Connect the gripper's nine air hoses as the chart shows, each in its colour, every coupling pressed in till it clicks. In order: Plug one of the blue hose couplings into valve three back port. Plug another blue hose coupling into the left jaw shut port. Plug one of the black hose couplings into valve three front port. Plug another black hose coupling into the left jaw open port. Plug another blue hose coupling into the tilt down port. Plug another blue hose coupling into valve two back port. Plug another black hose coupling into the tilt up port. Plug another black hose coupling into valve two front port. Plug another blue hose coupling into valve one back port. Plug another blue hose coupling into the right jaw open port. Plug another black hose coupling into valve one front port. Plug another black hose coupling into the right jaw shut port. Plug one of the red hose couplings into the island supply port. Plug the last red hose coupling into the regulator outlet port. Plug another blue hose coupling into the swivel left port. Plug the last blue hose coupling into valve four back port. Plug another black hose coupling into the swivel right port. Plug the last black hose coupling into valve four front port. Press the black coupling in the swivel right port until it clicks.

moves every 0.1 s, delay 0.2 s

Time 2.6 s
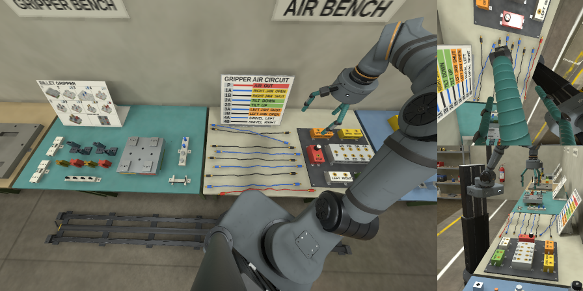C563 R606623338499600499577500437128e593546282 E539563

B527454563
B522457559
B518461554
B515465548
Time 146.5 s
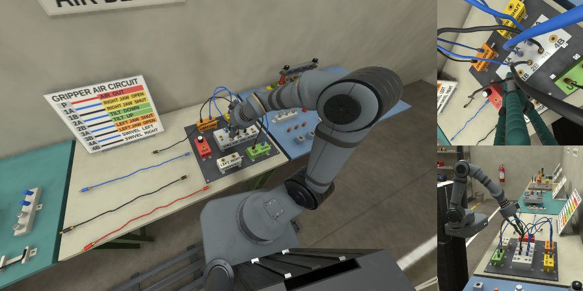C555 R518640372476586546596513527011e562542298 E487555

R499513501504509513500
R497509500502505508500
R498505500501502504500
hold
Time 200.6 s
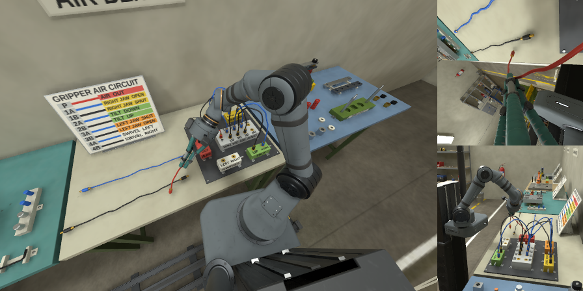C555 R465635316446567449549574546007e539551320 E487555

hold
hold
hold
hold
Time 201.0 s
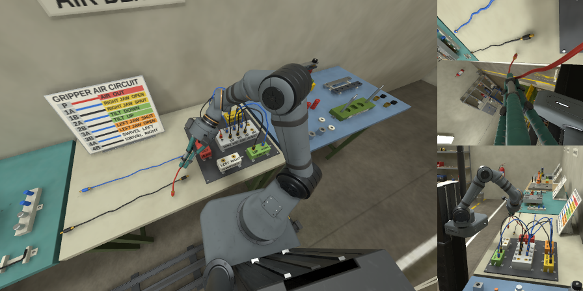C555 R465635316446567449549574546007e539551320 E487555

hold
hold
hold
hold
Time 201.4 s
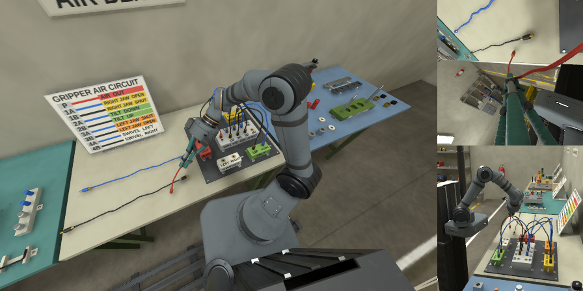C555 R465635316446567449549574546007e539551320 E487555

hold
hold
hold
hold
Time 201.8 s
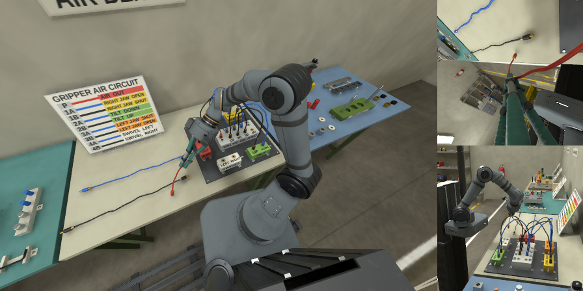C555 R465635316446567449549574546007e539551320 E487555

hold
hold
hold
hold
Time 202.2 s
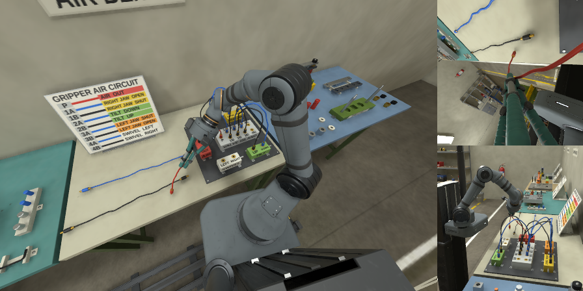C555 R465635316446567449549574546007e539551320 E487555

hold
hold
hold
hold
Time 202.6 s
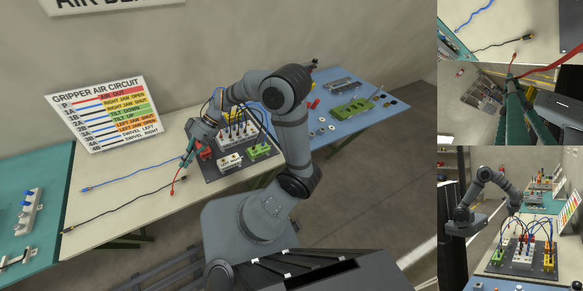C555 R465635316446567449549574546007e539551320 E487555

hold
hold
hold
hold
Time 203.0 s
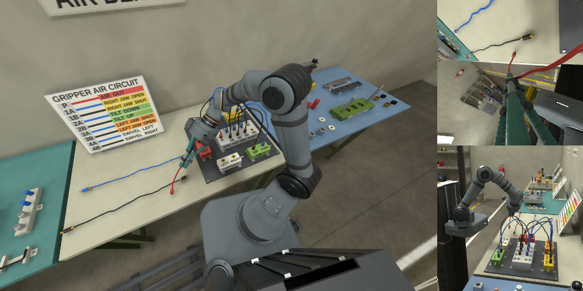C555 R465635316446567449549574546007e539551320 E487555

R504506503501500499500
R508513506502500498500
R510517509502500497500
R511518510503500497500
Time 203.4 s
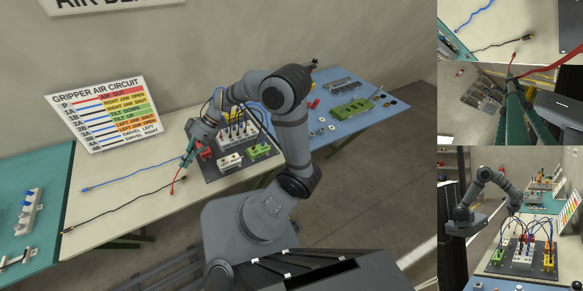C555 R466636317446567450549574546007e539551320 E487555

R512518511503500497500e501507504
R512518510503501497500
R510515509503501497500
R508514507503500497500
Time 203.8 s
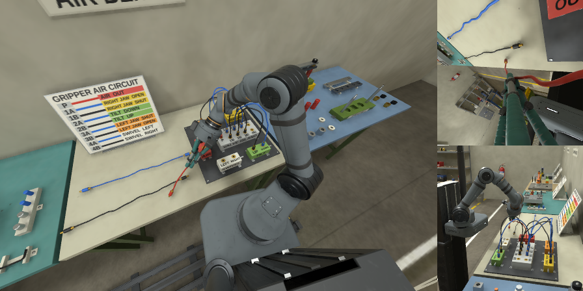C555 R471643320449571452552570549007e539554322 E487555

R507517508503500497500
R507520507504500496500
R505519505504500496500
R501517502504500497500
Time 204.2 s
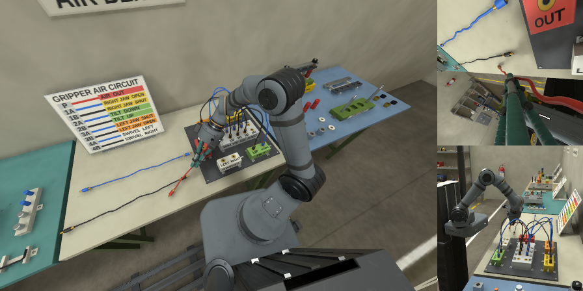C555 R474650324452575455555566551007e539556324 E487555

R497517499503500496500
R494518497504501496500
R491517494504501497500
R489514492503501497500
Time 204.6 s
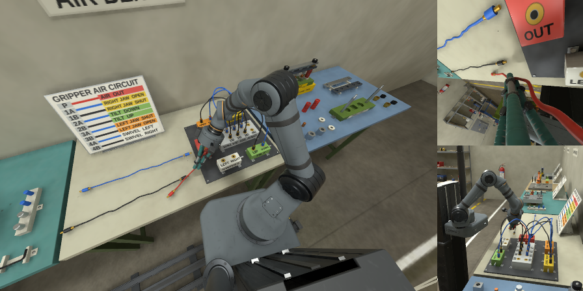C555 R475658325457580459559560555007e535558325 E487555

R488511491503501497500
R489509493
R494505495
R498501499
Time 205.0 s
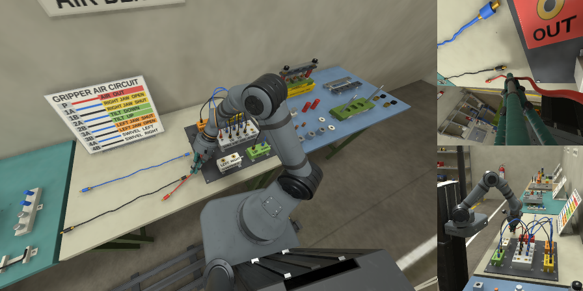C555 R471665323460584463562555556007e530559324 E487555

hold
hold
hold
hold
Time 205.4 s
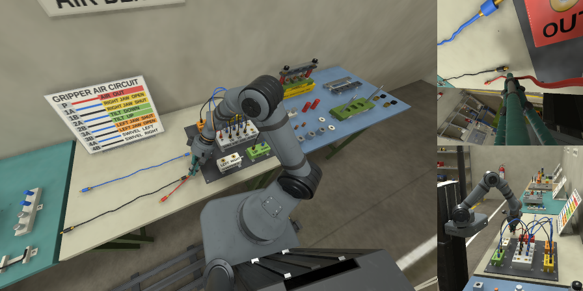C555 R469666321460584464563554557007e528560323 E487555

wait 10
R500500500500500500518
hold
hold
hold
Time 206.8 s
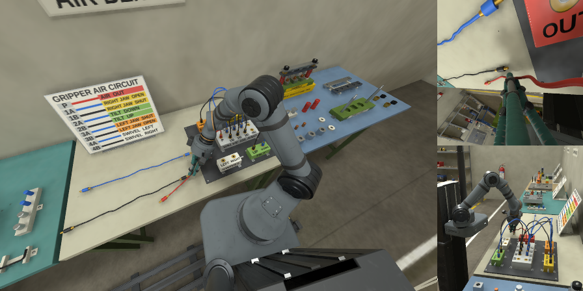C555 R469666321460584464563553557011e528560323 E487555

hold
hold
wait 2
R495497495499501501500
R489494488497501503500
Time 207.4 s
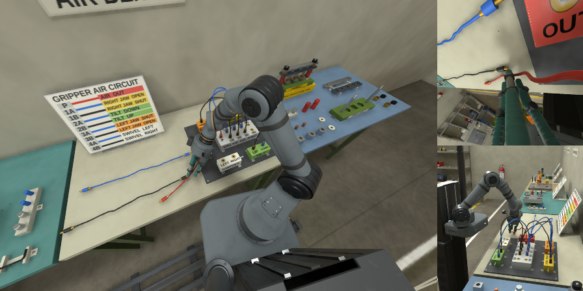C555 R469666321460584464563554557025e528560323 E487555

R482493482495501506500
R477494478494501508500
R476497475493502508500
R476501475493502507500
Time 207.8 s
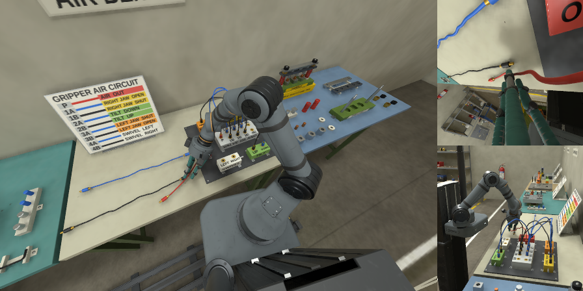C555 R464664317456581461561559554025e528560322 E487555

R477505477494501507500
R479508480495501506500
R484507485496501505500
R490505489497501504500
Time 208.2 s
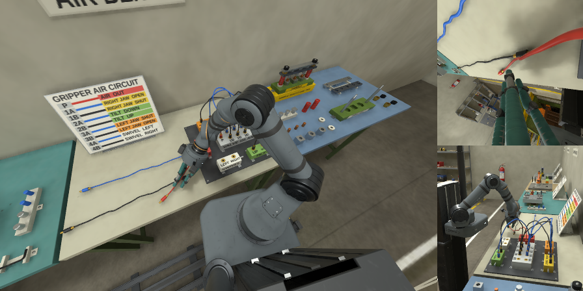C555 R454665306447572455555569547025e523565320 E487555

R495503495
hold
hold
hold
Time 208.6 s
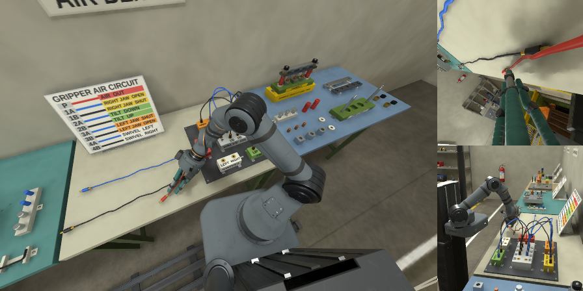C555 R449667301443567453552574543025e520569319 E487555

hold
R495502497499496500495e496505501
R488504494499493501500
R483508491500490501500
R482510490500490501500
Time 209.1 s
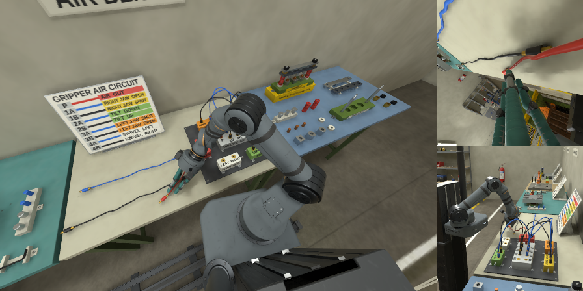C555 R448667301444567451551574544024e519571319 E487555

R486511492499493500500
R492510495499497500500
R496507497
R499505499501500501500
